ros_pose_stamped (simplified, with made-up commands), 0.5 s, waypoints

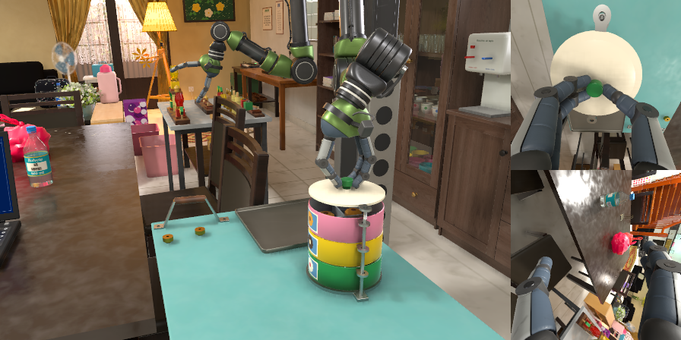R 475 -304 1087, 79 -17 -59, 58 -12 80, 126, tips 0 -75 146, 12 74 147, -12 74 147. L 316 684 1007, -4 1 -100, 99 -9 -4, 14, tips 0 16 144, 12 -15 146, -12 -14 146. Base. Camera 696 1388 1288, -26 -91 -31, -96 28 -3
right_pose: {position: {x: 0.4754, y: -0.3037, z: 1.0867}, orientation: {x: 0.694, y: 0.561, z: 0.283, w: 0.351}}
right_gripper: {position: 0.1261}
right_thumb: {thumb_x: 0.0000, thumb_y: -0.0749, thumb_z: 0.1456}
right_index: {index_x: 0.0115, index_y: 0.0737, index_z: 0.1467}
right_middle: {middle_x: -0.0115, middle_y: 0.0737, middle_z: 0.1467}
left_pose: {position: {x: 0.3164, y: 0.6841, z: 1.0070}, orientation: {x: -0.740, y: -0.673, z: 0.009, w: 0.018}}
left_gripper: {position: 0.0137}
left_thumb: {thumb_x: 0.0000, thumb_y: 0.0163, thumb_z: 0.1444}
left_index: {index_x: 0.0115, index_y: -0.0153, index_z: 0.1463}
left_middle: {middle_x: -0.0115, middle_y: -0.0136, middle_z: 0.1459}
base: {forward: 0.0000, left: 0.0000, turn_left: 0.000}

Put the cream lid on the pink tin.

right_pose: {position: {x: 0.4751, y: -0.3039, z: 1.0868}, orientation: {x: 0.694, y: 0.561, z: 0.283, w: 0.351}}
right_index: {index_x: 0.0115, index_y: 0.0736, index_z: 0.1468}
right_middle: {middle_x: -0.0115, middle_y: 0.0736, middle_z: 0.1468}
left_pose: {position: {x: 0.3162, y: 0.6841, z: 0.9847}, orientation: {x: -0.740, y: -0.673, z: 0.009, w: 0.018}}
left_gripper: {position: 0.0000}
left_thumb: {thumb_x: 0.0000, thumb_y: 0.0034, thumb_z: 0.1393}
left_index: {index_x: 0.0115, index_y: -0.0008, index_z: 0.1408}
left_middle: {middle_x: -0.0115, middle_y: -0.0027, middle_z: 0.1419}
base: {forward: 0.0001, left: 0.0000, turn_left: 0.000}
